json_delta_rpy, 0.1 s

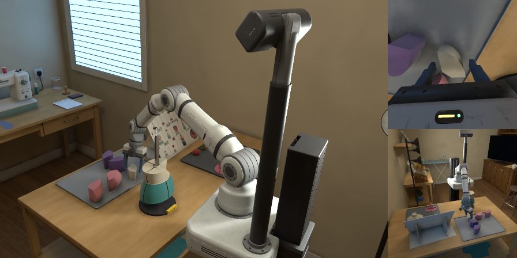R 701 -164 58, 3 18 -98, -97 -24 -7, 74. Base. Camera -305 964 977, 46 -78 -42, -86 -52 4

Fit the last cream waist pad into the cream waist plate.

{"arm": {"grip": 0.61}}
